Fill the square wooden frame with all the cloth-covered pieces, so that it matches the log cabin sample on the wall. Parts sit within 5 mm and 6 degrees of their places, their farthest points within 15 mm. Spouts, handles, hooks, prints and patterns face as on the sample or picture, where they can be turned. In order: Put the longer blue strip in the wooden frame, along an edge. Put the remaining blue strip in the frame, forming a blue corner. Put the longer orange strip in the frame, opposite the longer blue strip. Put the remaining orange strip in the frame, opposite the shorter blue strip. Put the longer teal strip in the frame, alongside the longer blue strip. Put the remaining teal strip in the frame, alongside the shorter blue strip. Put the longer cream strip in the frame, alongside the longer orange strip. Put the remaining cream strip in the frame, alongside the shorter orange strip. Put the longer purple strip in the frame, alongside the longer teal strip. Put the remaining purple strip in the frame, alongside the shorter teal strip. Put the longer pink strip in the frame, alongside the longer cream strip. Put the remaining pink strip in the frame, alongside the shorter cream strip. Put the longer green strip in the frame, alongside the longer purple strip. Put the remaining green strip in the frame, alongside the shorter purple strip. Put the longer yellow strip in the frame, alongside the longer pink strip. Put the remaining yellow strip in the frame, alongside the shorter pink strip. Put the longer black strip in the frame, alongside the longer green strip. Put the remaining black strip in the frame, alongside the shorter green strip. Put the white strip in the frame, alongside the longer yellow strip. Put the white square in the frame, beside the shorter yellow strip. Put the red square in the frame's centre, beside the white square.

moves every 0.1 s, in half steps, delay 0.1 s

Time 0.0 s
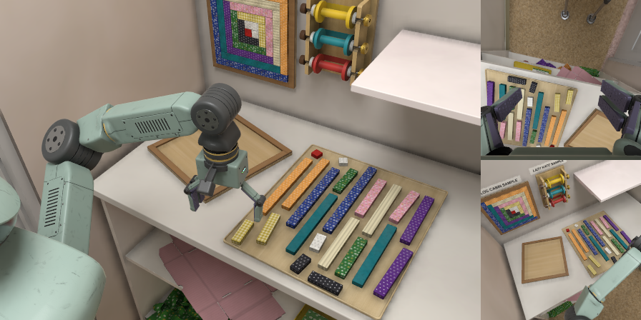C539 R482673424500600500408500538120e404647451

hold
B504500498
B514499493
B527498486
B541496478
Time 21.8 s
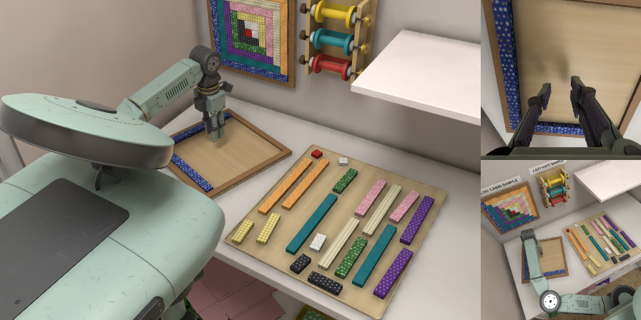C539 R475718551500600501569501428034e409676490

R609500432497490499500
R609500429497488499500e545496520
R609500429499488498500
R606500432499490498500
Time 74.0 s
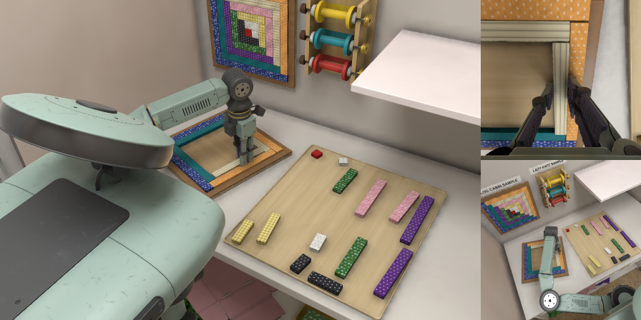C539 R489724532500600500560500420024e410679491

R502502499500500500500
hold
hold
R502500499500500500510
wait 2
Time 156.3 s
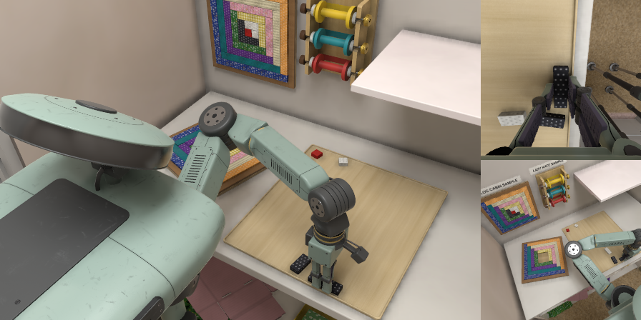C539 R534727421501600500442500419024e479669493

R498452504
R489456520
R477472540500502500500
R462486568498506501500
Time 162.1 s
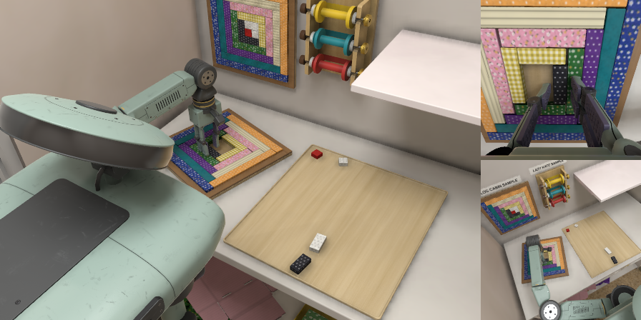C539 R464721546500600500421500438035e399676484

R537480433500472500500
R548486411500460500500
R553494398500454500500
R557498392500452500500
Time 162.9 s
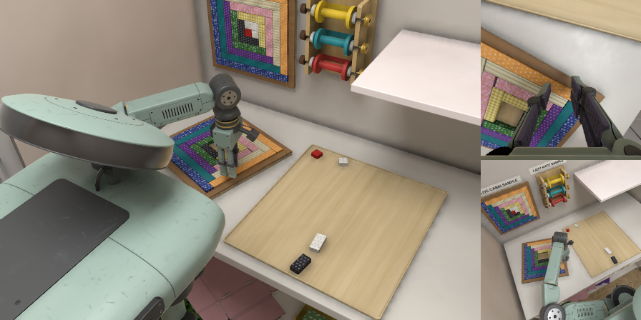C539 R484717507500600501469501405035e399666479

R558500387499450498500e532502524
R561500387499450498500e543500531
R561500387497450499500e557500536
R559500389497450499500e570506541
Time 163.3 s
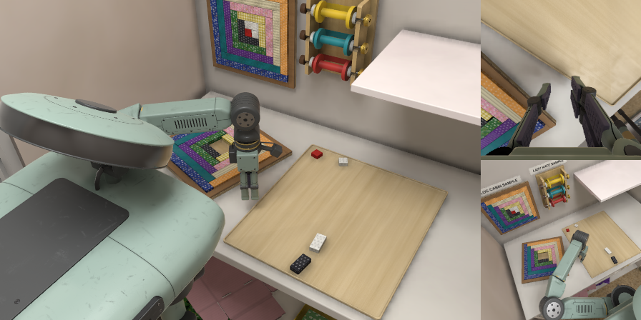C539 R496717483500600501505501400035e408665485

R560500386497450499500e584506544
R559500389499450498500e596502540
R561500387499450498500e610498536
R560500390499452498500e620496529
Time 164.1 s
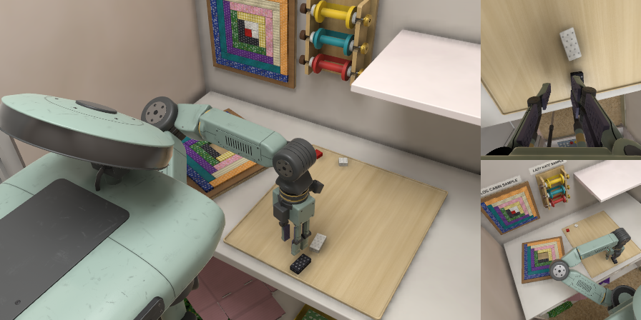C539 R520719438500600501568501426035e452666497

R512512479
R505504494
hold
hold
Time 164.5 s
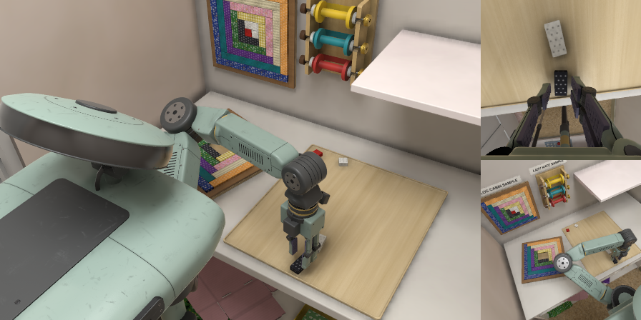C539 R521721435500600500571500429035e456667497

R500512500
R500526500500498500500
R500528500
R500522500
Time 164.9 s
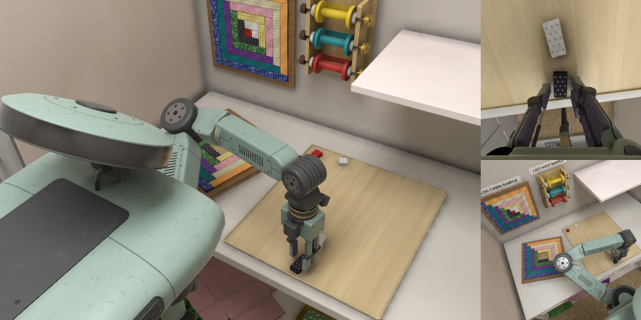C539 R521725435500600500571500430035e456668497

R500510500
hold
hold
R500500500500500500479
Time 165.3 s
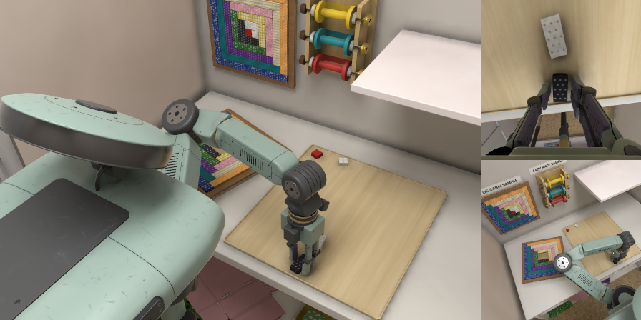C539 R522727435500600500571500430035e456669497

hold
hold
hold
hold
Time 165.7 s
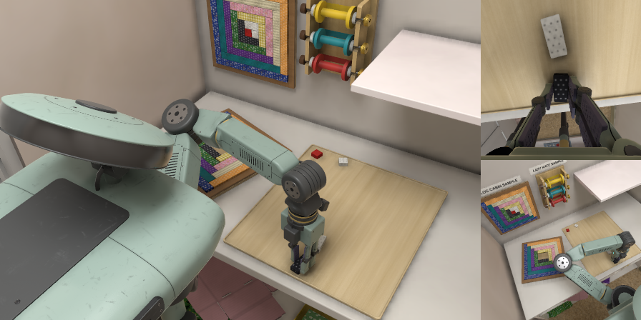C539 R522727435500600500571500430025e456668497

hold
hold
hold
hold
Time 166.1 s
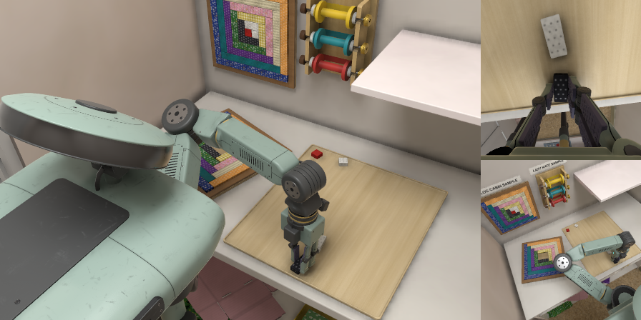C539 R522727435500600500571500430024e456668497

hold
R500476500
R498452504
R492454520
R481474543500502500500
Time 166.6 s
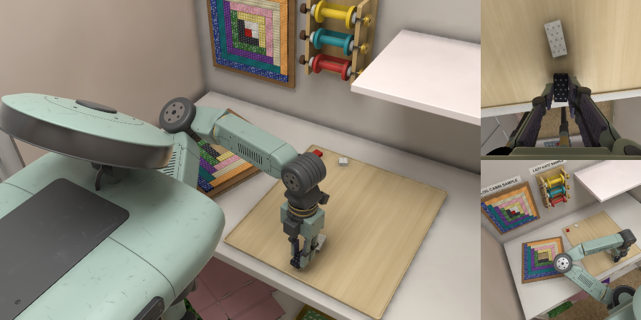C539 R520719438500600500571500430024e454666497

R468486573e427538514
R456492598500504500500
R450496617500504500500e388542500
R448500621501504502500e384516483
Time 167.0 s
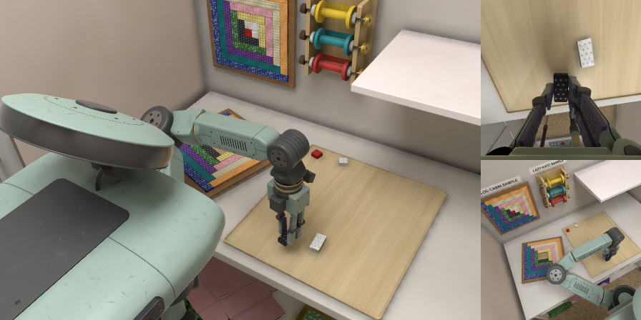C539 R513717456501600499570499428024e434675499

R445500624501504502500e387494467
R447500624503504501500e403496465
R445500628503504501500e414488460
R447500624503504501500e432492465
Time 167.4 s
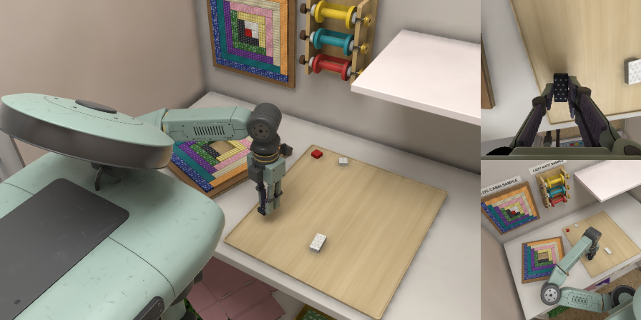C539 R501717482500600499567499426024e413675492

R446500625503504501500e447504473
R446500622501506502500e459494475
R446500625e471488479
R448500621503504501500
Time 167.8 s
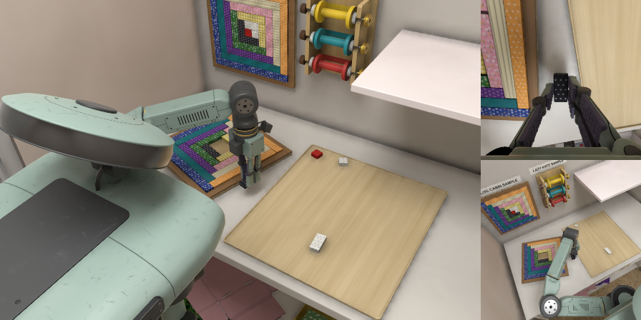C539 R490717508500600499565499424024e404674486

R447500624503504501500
R448500626503504501500
R449500623503504501500
R449502623503504501500
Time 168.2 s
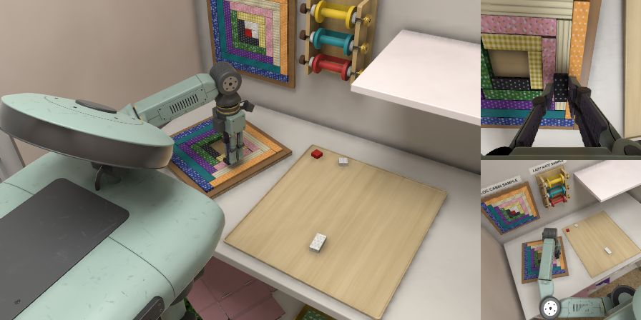C539 R477717537500600499562499422024e404677487

R454506612503504501500
R461510598503504501500
R471514574
R481516550
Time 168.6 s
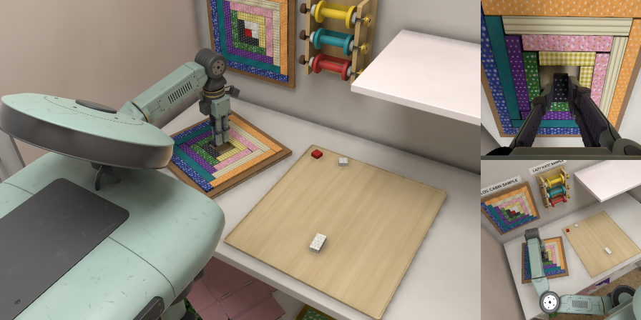C539 R469719555500600499561499421024e409679491

R494510523
hold
hold
hold
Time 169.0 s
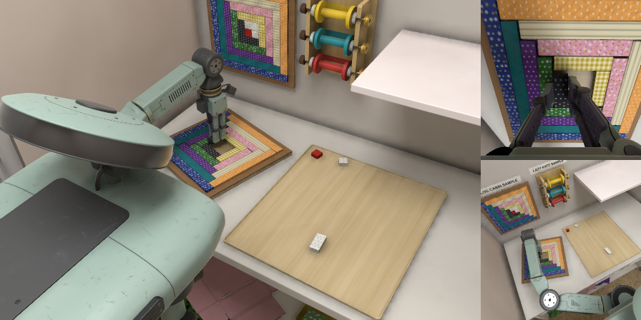C539 R468720558500600500561500421024e410680491

R501510502
R501518502
R498520501
R497514502
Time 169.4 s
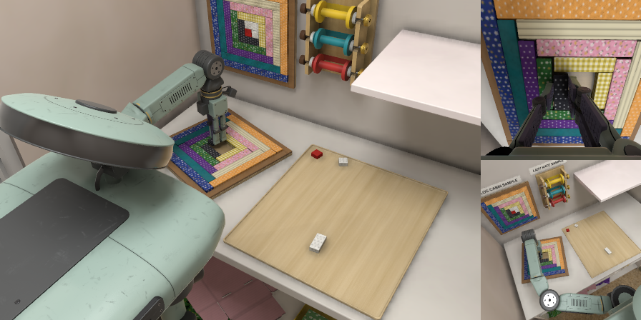C539 R468723558500600500561500421024e409681492

R496508505
hold
R499500503
hold
hold
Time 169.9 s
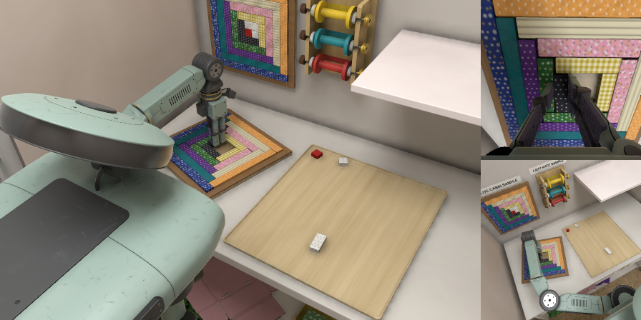C539 R468724559500600500561500421024e410682492

R500500500500502500511
hold
R500500500500500500500
hold
hold
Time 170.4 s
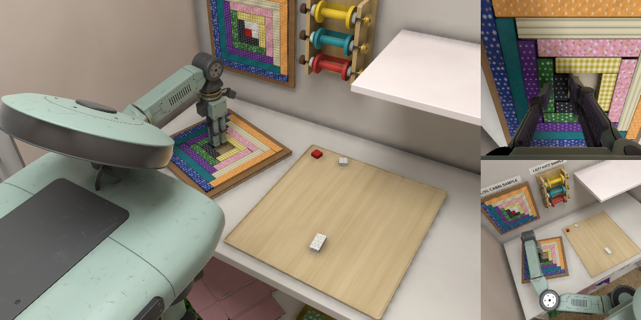C539 R468724559500600500560500420035e410682492

hold
R500488500
R501476497
R510472483500498500500
R523474462500496500500
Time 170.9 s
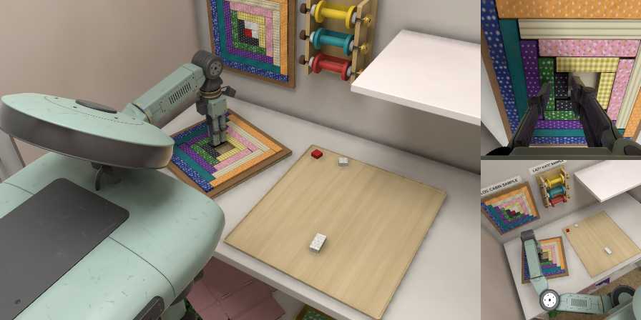C539 R468721558500600500561500420035e410680491

R540482435500494500500
R553488415500490500500
R563494398500490500500
R565498394497490499500
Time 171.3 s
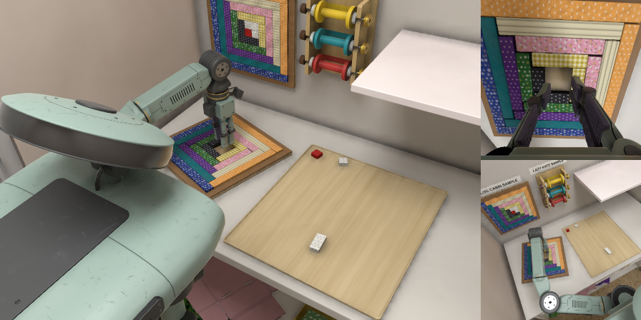C539 R477717543500600501565501424035e407677489

R567500390497488499500
R567500393497488499500
R569500389499488498500
R567500393499488498500
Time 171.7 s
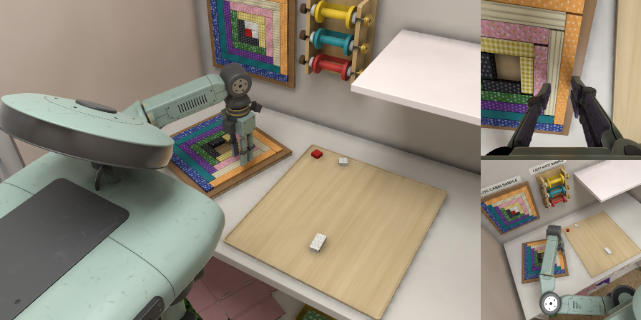C539 R491717520500600501571501429035e409673489

R567500393497488499500e535484512
R569500389497490499500
R571500388499490498500
R567498393499488498500
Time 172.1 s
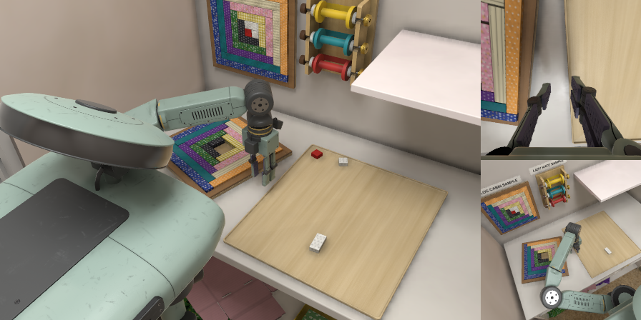C539 R505717497500600501576501435035e417668491

R569500392497488499500e572492523
R567500393497488499500e581504526
R570500391499488498500e595502524
R567500393499490498500e600502518
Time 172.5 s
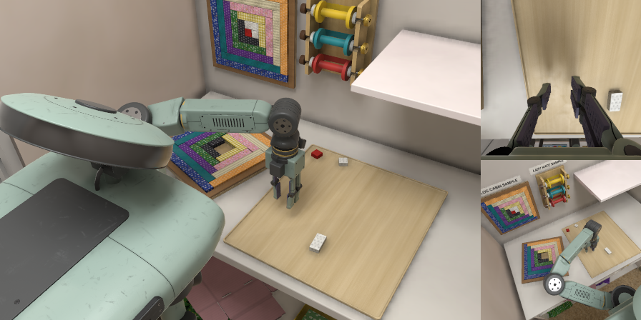C539 R519717474500600500582500443035e435666495

R561506402499490498500e598504512
R553512415497490499500e596520512
R539516437e572520509
R525518459500496500500e548512503
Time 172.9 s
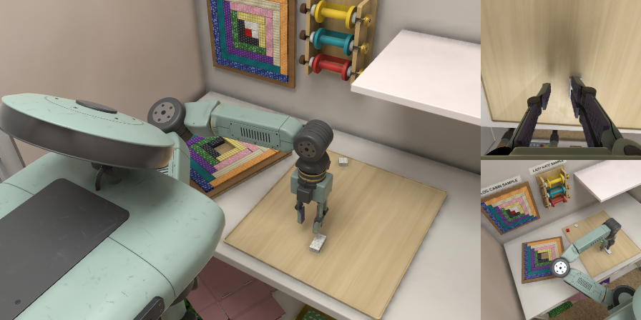C539 R531719455500600500586500448035e454668497

R512514479e522502500
hold
R501500502499500498500
hold
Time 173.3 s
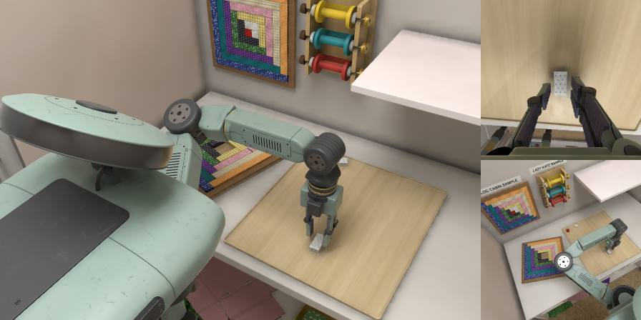C539 R534721451500600501586500450035e457668497

R500500500
hold
R500506500
R500518500
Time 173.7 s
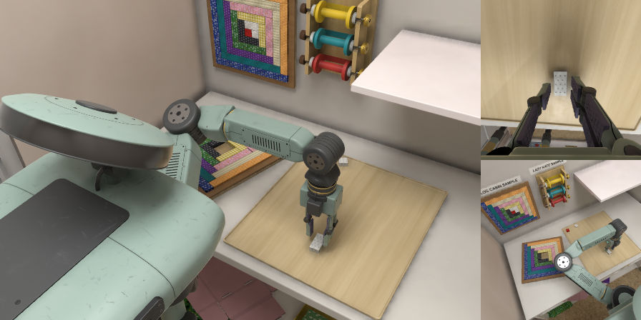C539 R534721451500600500586500450035e457669497

R500526500
R500526500
R500518500
hold
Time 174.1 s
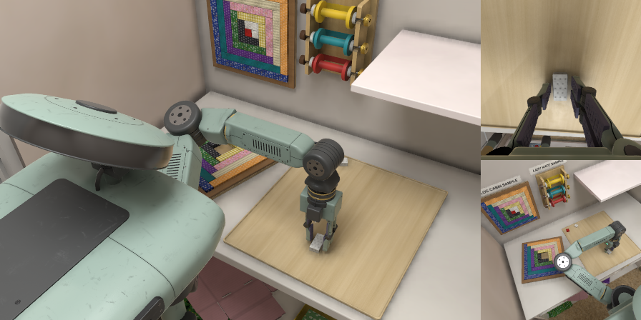C539 R534726451500600500586500449035e457670498

hold
R500500500500500500479
hold
hold
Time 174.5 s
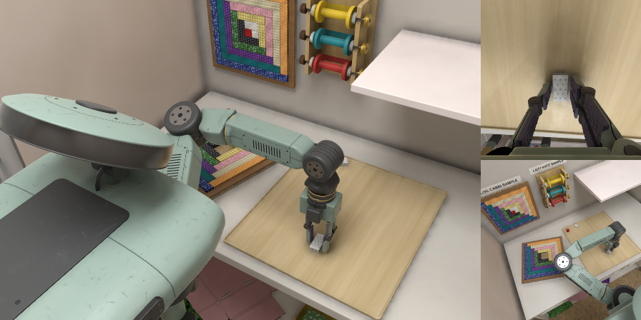C539 R534727451500600500586500449027e457671498

hold
hold
hold
hold
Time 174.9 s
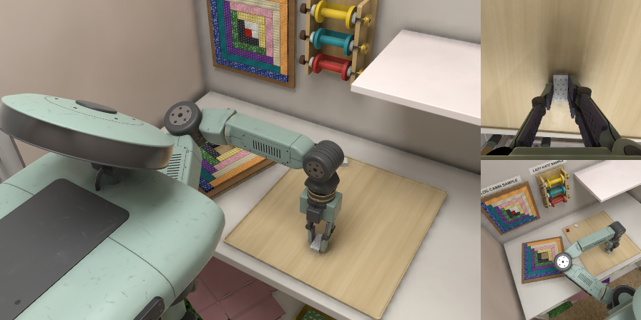C539 R534727451500600500586500449024e457671498

hold
R500474500
R498452504
R489454520500494500500
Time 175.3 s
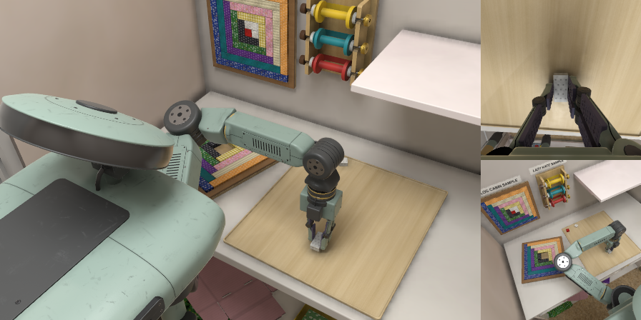C539 R534722451500600500586500450024e456668497

R477472540500486500500
R460486569498476501500
R448492590500470500500e413514502
R441496604500466500500e406518497
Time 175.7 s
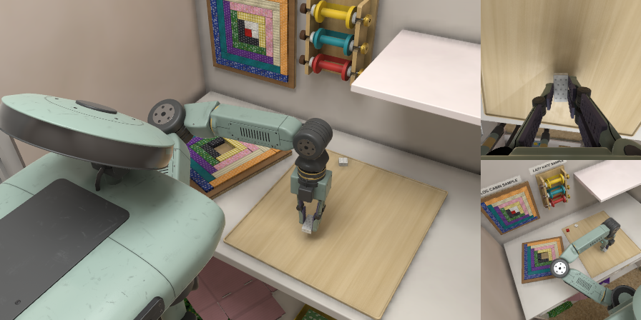C539 R525717467501600500594499466024e442669498

R438498611501464502500e409516492
R434500616501460502500
R433500614501460502500
R435500613501462502500
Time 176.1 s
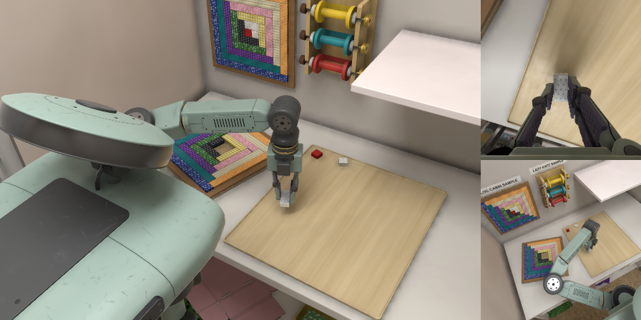C539 R513717488500600500600500491024e424672495

R437500612501464502500
R437502612503464501500
R434500616503462501500e458512485
R437500612502462499500
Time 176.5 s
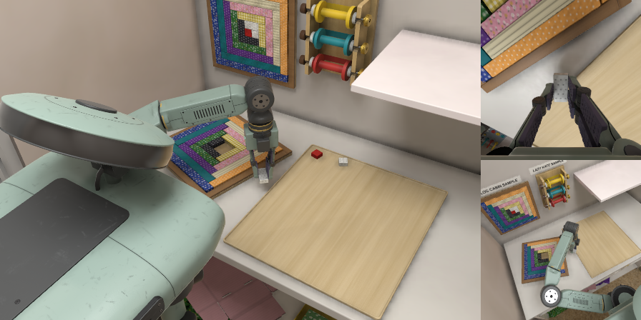C539 R499717512500600500598500518024e413674491

R437500617500460500500
R438500614501462502500
R437500612501462502500
R441506604503466501500
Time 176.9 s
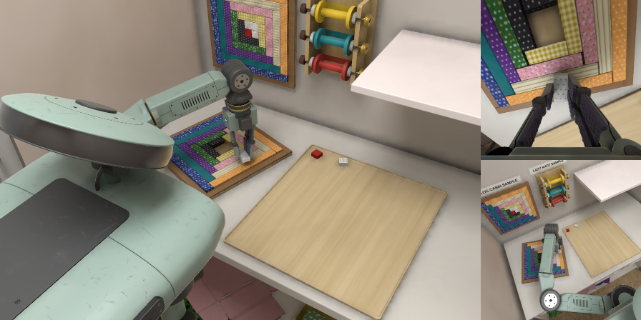C539 R485717536500600499589500545024e410675490

R449510591503470501500
R461514571504476502500
R478516545503486501500
R493510522503494501500
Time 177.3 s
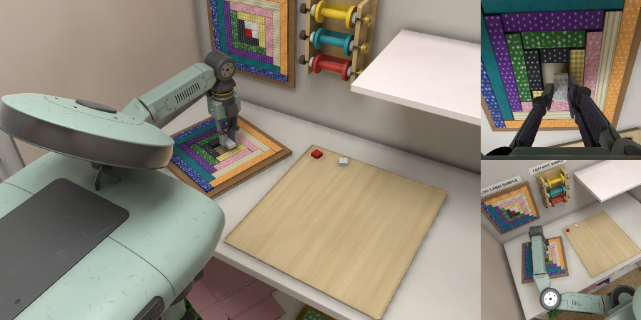C539 R476720551500600500580500560024e411677491

R500504507
hold
hold
R500508500
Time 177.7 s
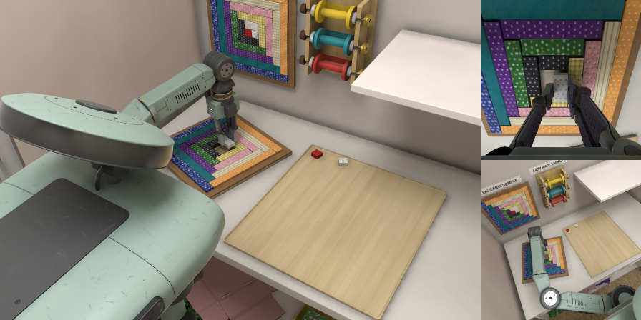C539 R476721552500600501580500560024e411677491

R501518502
R504520502
R504514502
R504508502
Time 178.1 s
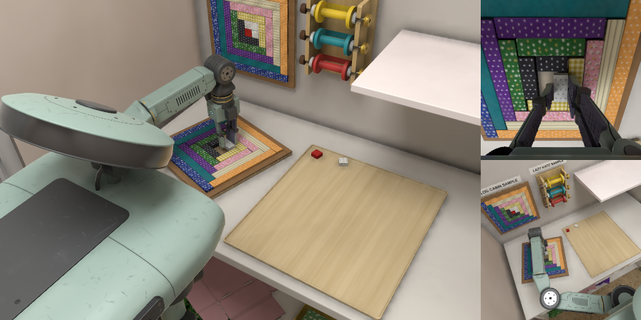C539 R477724553500600501580500560024e411678492

R504502502
hold
hold
hold
R501500502500500500511
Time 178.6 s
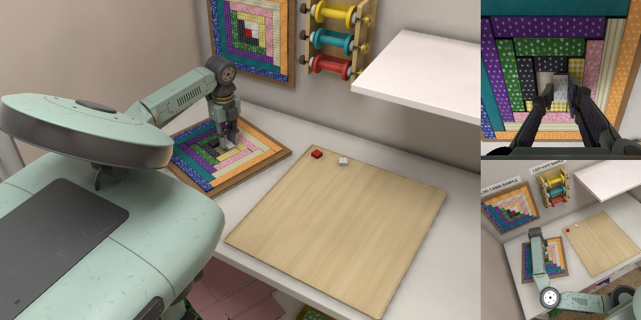C539 R477724553500600500580500560024e412678492

hold
hold
hold
hold
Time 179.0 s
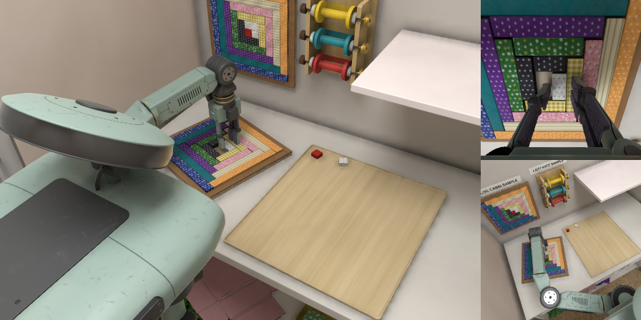C539 R477724553500600500580500560035e412678492

R500502500
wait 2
R500488500
R504476499
R521470495500506500500
R544476486500512500500
